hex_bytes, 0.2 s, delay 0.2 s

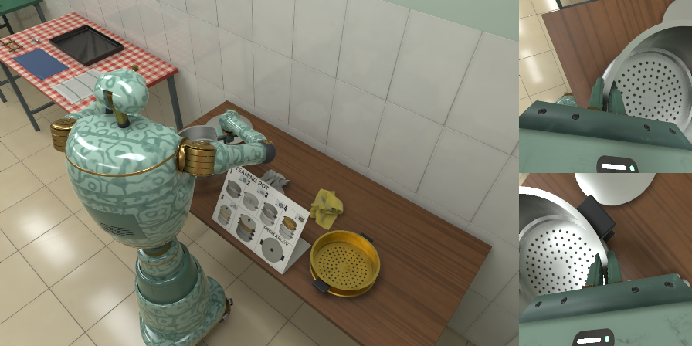R -169 1280 1447, -14 91 39, 95 2 30, 9. L -421 1284 1376, -12 87 48, 96 -3 28, 9. Base. Camera 1462, -1 72 69, 100 1 0

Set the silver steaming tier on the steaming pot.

7F980280A800800800FFF7F980280B800800800FFF800800800
